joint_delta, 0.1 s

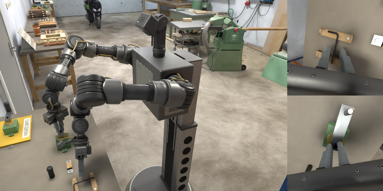R joints 110 -1 -128 77 -57 28 49, 588 -60 109, 0 0 -100, -86 -50 0, 14. L joints 107 1 -134 101 -75 1 0, 530 216 55, 18 49 -85, -2 -87 -50, 24. Torso joints 763. Base. Camera 524 908 807, -34 -80 -50, -92 40 0

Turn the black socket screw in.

R506496485505517506195500 L500500500501500499500500 B500500500
